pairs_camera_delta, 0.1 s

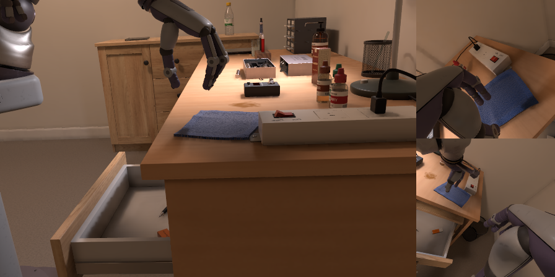R -338 -185 540, 5 95 32, 93 7 -36, 106, tips 16 -12 136, 28 115 137, 5 116 138, -18 116 134. L -30 -107 664, 4 94 33, -96 -5 26, 46, tips 17 -20 137, 25 -83 138, 6 -83 138, -15 -82 134. Camera 942, -5 -95 -32

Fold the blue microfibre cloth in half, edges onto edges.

R: position x=+0 y=+0 z=+0 rotation rx=+0.1 ry=+0.0 rz=+0.0 | L: position x=+2 y=+23 z=-15 rotation rx=-0.6 ry=-0.3 rz=-0.8 grip=-7 thumb thumb_x=+0 thumb_y=-5 thumb_z=-1 index index_x=+0 index_y=+6 index_z=-1 middle middle_x=+0 middle_y=+3 middle_z=-1 ring ring_x=+0 ring_y=+1 ring_z=+0
